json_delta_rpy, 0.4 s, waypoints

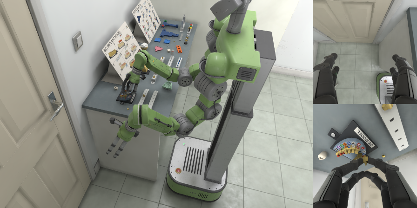R 566 28 73, 31 39 -87, -76 65 2, 7, tips 18 -10 146, 18 13 147, -18 5 146, -18 -6 145. L 442 460 180, 46 0 -89, 0 -100 0, 126, tips 18 74 147, 18 -74 147, -18 -74 147, -18 74 147. Base. Camera 134 1037 1085, 16 -68 -71, -97 -26 3

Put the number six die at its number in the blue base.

{"right": {"position": {"x": 11.0, "y": -7.5, "z": -12.2}, "rotation": {"roll": 3.0, "pitch": 3.7, "yaw": 0.4}, "grip": 0.00, "thumb": {"thumb_x": 0.1, "thumb_y": 12.5, "thumb_z": -5.9}, "index": {"index_x": 0.0, "index_y": -21.1, "index_z": -9.7}, "middle": {"middle_x": 0.0, "middle_y": -16.8, "middle_z": -8.8}, "ring": {"ring_x": 0.0, "ring_y": 16.4, "ring_z": -8.7}}, "left": {"position": {"x": 0.7, "y": -0.3, "z": -0.2}}, "base": {"forward": 0.1, "left": 0.1, "turn_left": 0.0}}
